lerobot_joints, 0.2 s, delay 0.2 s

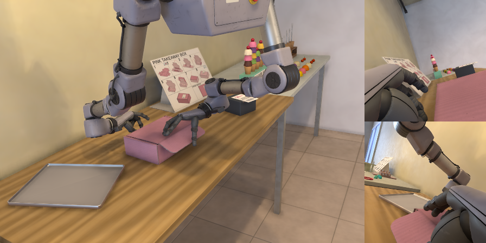R joints -27 -3 107 70 -75 -73, 220 -31 859, -9 60 -79, 50 72 49, 96, tips 15 -13 123, 26 106 124, 5 106 125, -16 106 122, -40 102 103. L joints 20 -4 50 78 -78 -88, 444 -13 845, -14 -68 -72, -36 71 -61, 29, tips 15 -30 125, 25 -98 125, 5 -50 125, -11 -40 66, -27 -37 59. Torso joints 597. Base. Camera -645 733 1387, 69 -62 -37, -69 -73 -6
{"right_j1.pos": -26.9, "right_j2.pos": -2.6, "right_j3.pos": 106.8, "right_j4.pos": 69.9, "right_j5.pos": -74.5, "right_j6.pos": -72.5, "right_grip.pos": 100, "right_thumb_x.pos": 15.2, "right_thumb_y.pos": -12.9, "right_thumb_z.pos": 122.6, "right_index_x.pos": 26.0, "right_index_y.pos": 105.8, "right_index_z.pos": 124.3, "right_middle_x.pos": 5.0, "right_middle_y.pos": 106.5, "right_middle_z.pos": 125.4, "right_ring_x.pos": -16.1, "right_ring_y.pos": 106.3, "right_ring_z.pos": 121.8, "right_little_x.pos": -39.7, "right_little_y.pos": 102.0, "right_little_z.pos": 103.2, "left_j1.pos": 20.1, "left_j2.pos": -3.7, "left_j3.pos": 50.1, "left_j4.pos": 77.7, "left_j5.pos": -77.7, "left_j6.pos": -87.5, "left_grip.pos": 31, "left_thumb_x.pos": 15.3, "left_thumb_y.pos": -29.8, "left_thumb_z.pos": 124.6, "left_index_x.pos": 25.2, "left_index_y.pos": -97.8, "left_index_z.pos": 125.4, "left_middle_x.pos": 5.0, "left_middle_y.pos": -50.5, "left_middle_z.pos": 125.3, "left_ring_x.pos": -11.3, "left_ring_y.pos": -39.8, "left_ring_z.pos": 65.5, "left_little_x.pos": -27.0, "left_little_y.pos": -37.5, "left_little_z.pos": 59.4, "t1.pos": 597.1, "forward.pos": 0.0, "left.pos": 0.0, "turn_left.pos": 0.0}

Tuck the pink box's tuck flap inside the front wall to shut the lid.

{"right_j1.pos": -24.5, "right_j2.pos": -3.3, "right_j3.pos": 105.6, "right_j4.pos": 68.7, "right_j5.pos": -75.2, "right_j6.pos": -70.8, "right_grip.pos": 100, "right_thumb_x.pos": 15.3, "right_thumb_y.pos": -12.8, "right_thumb_z.pos": 122.5, "right_index_x.pos": 26.4, "right_index_y.pos": 106.1, "right_index_z.pos": 124.4, "right_middle_x.pos": 5.0, "right_middle_y.pos": 106.7, "right_middle_z.pos": 125.4, "right_ring_x.pos": -16.5, "right_ring_y.pos": 106.3, "right_ring_z.pos": 121.8, "right_little_x.pos": -39.4, "right_little_y.pos": 102.2, "right_little_z.pos": 103.1, "left_j1.pos": 20.4, "left_j2.pos": -3.7, "left_j3.pos": 49.7, "left_j4.pos": 77.6, "left_j5.pos": -78.2, "left_j6.pos": -87.7, "left_grip.pos": 24, "left_thumb_x.pos": 14.8, "left_thumb_y.pos": -36.2, "left_thumb_z.pos": 124.6, "left_index_x.pos": 25.2, "left_index_y.pos": -97.5, "left_index_z.pos": 125.3, "left_middle_x.pos": 5.0, "left_middle_y.pos": -50.2, "left_middle_z.pos": 125.3, "left_ring_x.pos": -11.5, "left_ring_y.pos": -39.8, "left_ring_z.pos": 65.6, "left_little_x.pos": -27.0, "left_little_y.pos": -37.5, "left_little_z.pos": 59.5, "t1.pos": 597.1, "forward.pos": -0.1, "left.pos": 0.0, "turn_left.pos": 0.0}
